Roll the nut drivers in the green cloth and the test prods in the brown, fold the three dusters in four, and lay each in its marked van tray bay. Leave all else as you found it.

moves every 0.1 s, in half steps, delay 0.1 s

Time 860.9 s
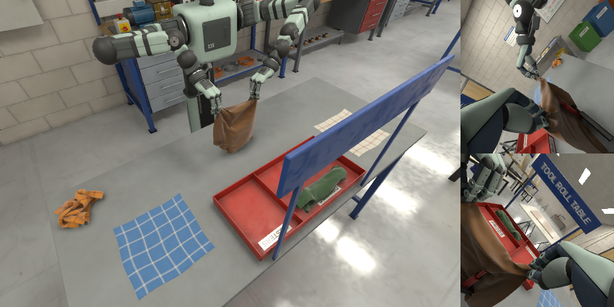C545 R489623434517598486566479428000t512533604i518543606m504543606r489538602e399575451 L524626461483597481564526573000t513469605i518458605m506459606r490462602e584564544

hold
hold
hold
hold
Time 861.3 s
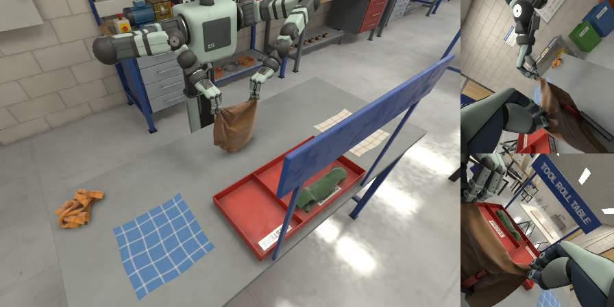C545 R489623434517598486566479428000t512533604i518543606m504543606r489538602e399575451 L524626461483597481564526573000t513469605i518458605m506459606r490462602e584564544

hold
hold
hold
hold
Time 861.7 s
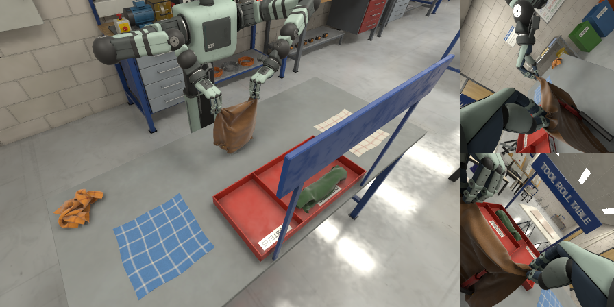C545 R489623434517598486566479428000t512533604i518543606m504543606r489538602e399575451 L524626461483597481564526573000t513469605i518458605m506459606r490462602e584564544

hold
hold
hold
hold
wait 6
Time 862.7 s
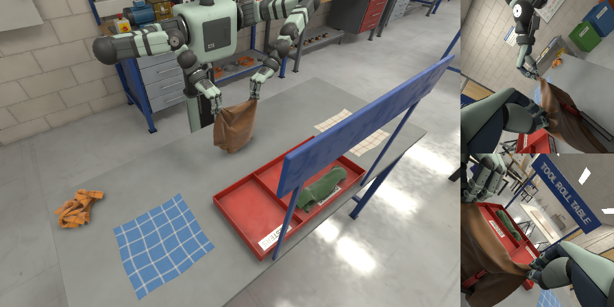C545 R489623434517598486566479428000t512533604i518543606m504543606r489538602e399575451 L524626461483597481564526573000t513469605i518458605m506459606r490462602e584564544

hold
hold
hold
hold
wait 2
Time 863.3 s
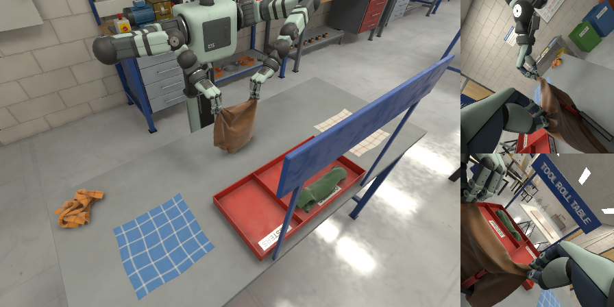C545 R489623434517598486566479428000t512533604i518543606m504543606r489538602e399575451 L524626461483597481564526573000t513469605i518458605m506459606r490462602e584564544

hold
hold
hold
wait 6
R491500499501500502500 L491500499
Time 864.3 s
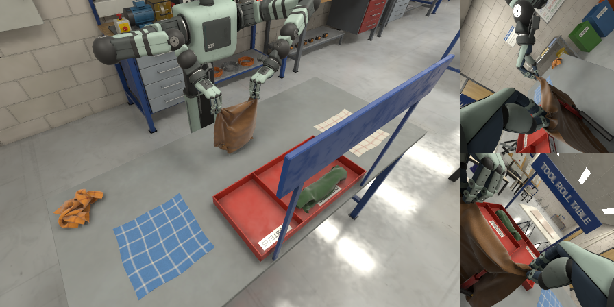C545 R489623434517598486566479428000t512533604i518543606m504543606r489538602e399575451 L524626461483597481564526573000t513469605i518458605m506459606r490462602e584564544

R484500495 L482500495502500499500
R479500492 L479500492
R478500490503500501500 L478500490501498497500
R479502492 L479502492501498497500
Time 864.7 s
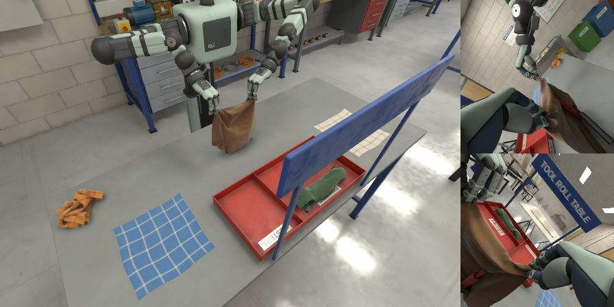C545 R485624432516598487566480428000t512533604i518543606m504543606r489538602e394577454 L521626459483597482563525573000t513469605i518458605m506459606r490462602e581563540

R480500492 L479502492501500497500
R481500494503500501500 L479502492501500497500
R481500494 L480500492501500497500
R480500492501502502500 L481500494501500497500e487506479
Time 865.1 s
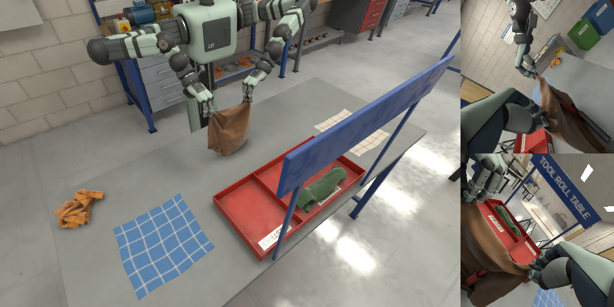C545 R481624429515598489566482427000t512533604i518543606m504543606r489538602e390578456 L516627456485597483564523574000t513469605i518458605m506459606r490462602e578562535

R480502492 L479500494502500499500
R481504494501500502500 L480504492
R481508494 L480508492
R480510492 L480510492
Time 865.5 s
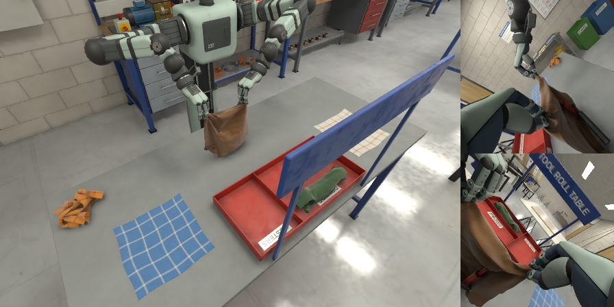C545 R477625427514598489566483427000t512533604i518543606m504543606r489538602e387579458 L512628454486598484564521574000t513469605i518458605m506459606r490462602e576563532

R480510492 L480510492
R480510492 L480510492
R480510492 L481510494
R480508492 L483510493
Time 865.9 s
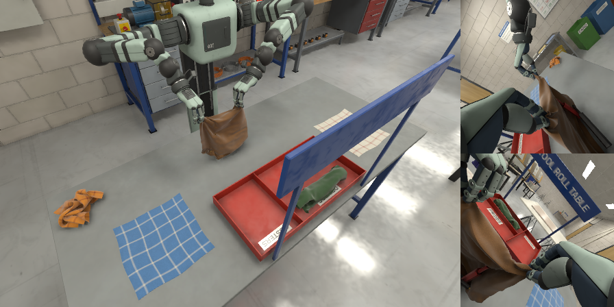C545 R473628425514598489566483427000t512533604i518543606m504543606r489538602e383581461 L508630451486598484564521574000t513469605i518458605m506459606r490462602e573565528

R481508494 L480510492
R480510492 L480510492
R480508492 L480508492
R480504492 L480504492
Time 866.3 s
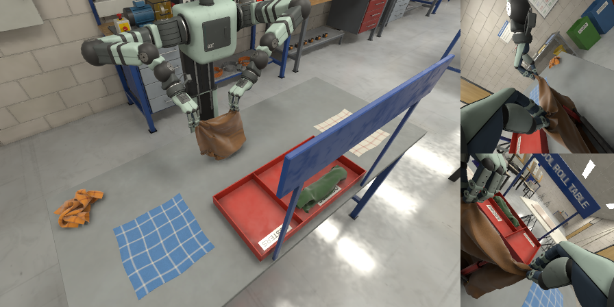C545 R468630422514598489566483427000t512533604i518543606m504543606r489538602e380583465 L504633449486598484564521574000t513469605i518458605m506459606r490462602e570566524

R480498492 L479498492
R478496490 L480496490
R478494490 L480494490
R478494490 L478494490
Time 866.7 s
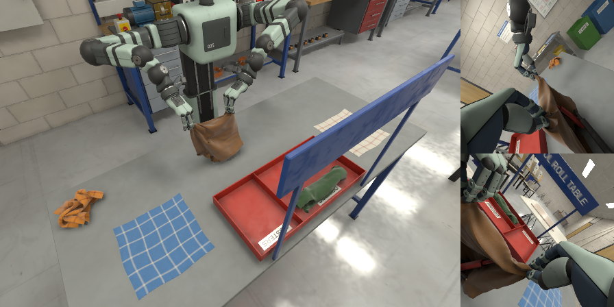C545 R463631419514598489566483427000t512533604i518543606m504543606r489538602e377584469 L499633446486598484564521574000t513469605i518458605m506459606r490462602e565566520

R480494490 L478494490
R480494490 L478496490
R480494492 L482496491
R488496495 L489498497
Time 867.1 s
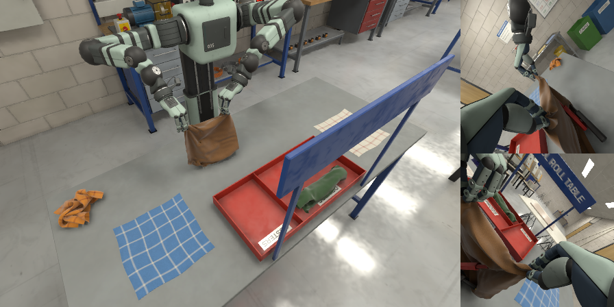C545 R459630416514598489566483427000t512533604i518543606m504543606r489538602e375584470 L494632443486598484564521574000t513469605i518458605m506459606r490462602e562566518

L496498501
hold
hold
hold
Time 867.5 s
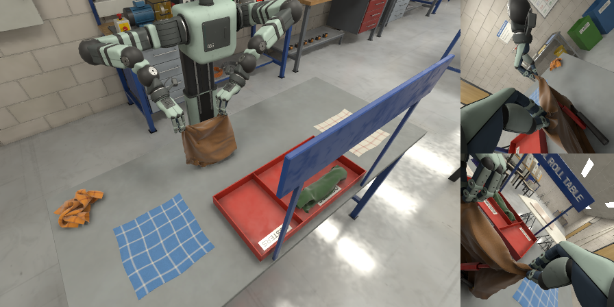C545 R457630415514598489566483427000t512533604i518543606m504543606r489538602e374585471 L493632442486598484564521574000t513469605i518458605m506459606r490462602e560566517

hold
L501498504
L503498503
hold
hold
